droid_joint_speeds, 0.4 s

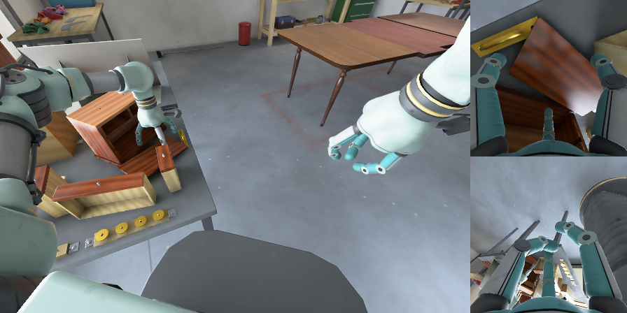R joints 97 40 -61 130 146 -131 -22, 405 -140 1049, 28 14 -95, -91 34 -22, 22, tips 0 8 132, 27 5 150, -18 10 146. L joints 100 49 -118 69 134 -91 90, 555 416 833, -6 -3 -100, -68 -73 7, 142, tips 0 79 147, 69 -40 147, -69 -40 147. Torso joints 288. Base. Head 13 47. Camera 103 19 1322, 66 16 -73, 23 -97 0

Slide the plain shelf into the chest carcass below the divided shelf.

[0.00, 0.00, 0.00, 0.00, 0.00, 0.00, 0.00, 0.85, 0.000, 0.000, 0.000, 0.000, 0.000, 0.000, 0.000, 0.000, 0.000, 0.00, 0.00, 0.00, 0.02, -0.01, 0.01, 0.01, 0.00, 0.000, 0.000, 0.000, 0.000, 0.000, 0.000, 0.000, 0.000, 0.000, 0.000, 0.000, 0.000, 0.000, 0.00, 0.00]
